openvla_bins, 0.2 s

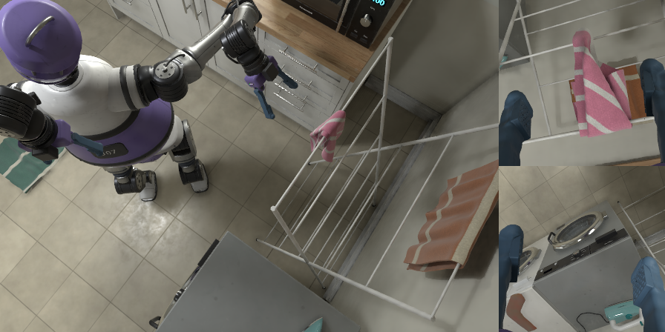R -398 -29 750, 1 28 96, 99 -16 4, 100. L 89 -185 930, 55 58 60, 58 -78 22, 100. Camera 2104, -1 -28 -96

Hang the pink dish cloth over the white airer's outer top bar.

done
